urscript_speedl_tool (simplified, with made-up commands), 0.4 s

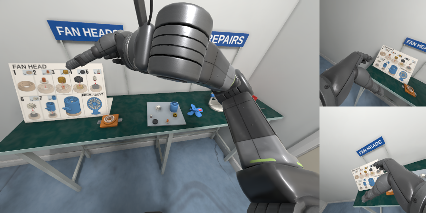R -158 74 267, -94 33 7, 4 -8 100, 96, tips 15 -12 123, 21 106 124, 4 106 125, -13 107 122, -28 104 102. L -525 197 13, 34 50 79, 84 22 -50, 96, tips 15 12 123, 21 -106 124, 4 -106 125, -13 -107 122, -28 -104 102. Base. Head -25 32. Camera 482, 4 64 77, 100 -7 0

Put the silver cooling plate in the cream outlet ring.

right: speedl(in_tool([0.000, 0.000, 0.000, 0.00, 0.00, 0.00]), a=5)
right: rq_move(39)
right: set_thumb([0.000, 0.000, 0.000])
right: set_index([-0.011, 0.000, 0.000])
right: set_middle([0.003, -0.127, -0.050])
right: set_ring([0.000, -0.110, -0.020])
right: set_little([0.005, -0.072, 0.017])
left: speedl(in_tool([0.000, 0.000, 0.000, 0.00, 0.00, 0.00]), a=5)
left: rq_move(0)
left: set_thumb([0.000, 0.000, 0.000])
left: set_index([0.000, 0.000, 0.000])
left: set_middle([0.000, 0.000, 0.000])
left: set_ring([0.000, 0.000, 0.000])
left: set_little([0.000, 0.000, 0.000])
set_base([0.000, 0.000, 0.000])
set_head([0.00, 0.00])
